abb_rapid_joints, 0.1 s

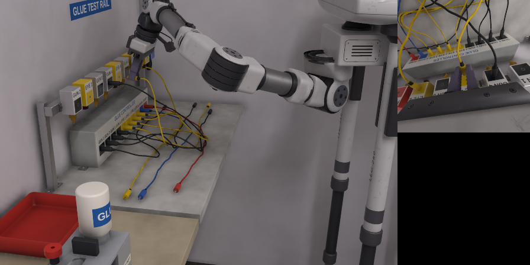R joints -38 106 70 95 -92 -94 -48, 793 -122 223, 35 -8 -93, 20 98 0, 12. Torso joints 574. Base. Camera 588 1285 573, 1 -93 -36, -100 0 -1
MoveAbsJ [-37.7,105.7,70.2,95.3,-92.1,-93.7,-48.3], vmax, fine, tool0;
g_MoveTo 12.3;
Set_torso [573.5];
Set_base [0.0,0.0,0.0];

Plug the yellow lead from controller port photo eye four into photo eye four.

MoveAbsJ [-35.9,105.6,71.0,92.2,-91.5,-93.7,-47.1], vmax, fine, tool0;
g_MoveTo 0.3;
Set_base [0.1,0.0,0.0];
